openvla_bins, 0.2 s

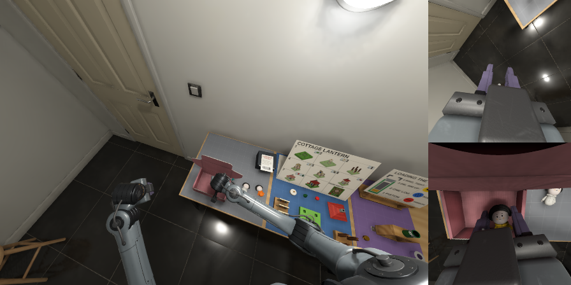R 35 231 843, 5 24 97, 99 15 -9, 49. L -312 225 686, -8 24 97, 31 93 -20, 30. Base. Camera 949, 0 -52 -85

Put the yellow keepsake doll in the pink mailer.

128 134 144 129 128 128 122 128 128 128 128 128 128 82 128 128 128
